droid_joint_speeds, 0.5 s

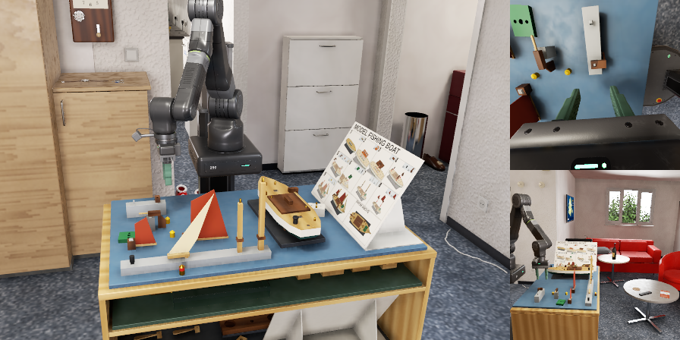R joints 28 39 95 3 43 60, 446 -268 132, 5 1 -100, -100 -1 -5, 49. Torso joints 480. Base. Camera 1912 -375 713, -90 24 -35, 25 97 3

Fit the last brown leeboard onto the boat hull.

[0.13, 0.16, -0.07, 0.01, -0.08, -0.13, 0.55, 0.000, 0.000, 0.000, 0.000]
